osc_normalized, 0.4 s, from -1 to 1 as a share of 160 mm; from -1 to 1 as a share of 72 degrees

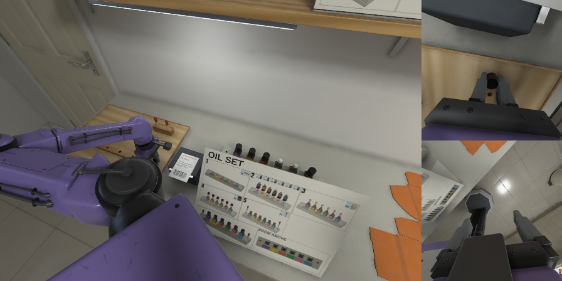R 310 -279 1242, 0 0 -100, 0 -100 0, 94. L 158 546 889, 0 0 -100, -85 -53 0, 24. Base. Head 53 50. Camera 96 62 1538, 39 51 -77, 80 -60 0

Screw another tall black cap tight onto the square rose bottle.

[0.000, 0.000, 0.000, 0.000, 0.000, 0.000, -1.00, 0.086, -0.023, 0.412, 0.001, -0.001, -0.149, 0.70, 0.000, 0.000, 0.000, 0.000, 0.000]
